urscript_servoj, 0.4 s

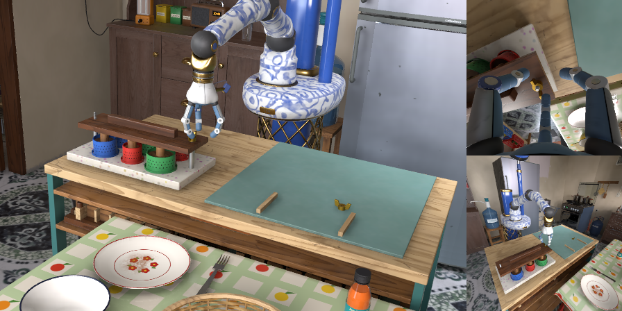R joints -12 59 -24 55 21 70 -47, 674 14 143, -1 0 -100, 78 62 -1, 55, tips 0 -36 147, 32 18 147, -28 20 146. Torso joints 568. Base. Camera 2033 747 698, -84 -39 -38, -44 90 6
servoj([-0.2079, 1.0270, -0.4150, 0.9584, 0.3705, 1.2263, -0.8198])
rq_move(155)
set_thumb([0.000, -0.036, 0.147])
set_index([0.032, 0.018, 0.147])
set_middle([-0.028, 0.020, 0.146])
set_torso([0.568])
set_base([0.000, 0.000, 0.0000])

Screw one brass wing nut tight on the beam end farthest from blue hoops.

servoj([-0.1834, 1.0020, -0.4132, 1.0111, 0.3662, 1.1995, -0.8591])
rq_move(147)
set_index([0.032, 0.019, 0.146])
set_middle([-0.036, 0.020, 0.147])
set_base([0.000, 0.000, -0.0003])
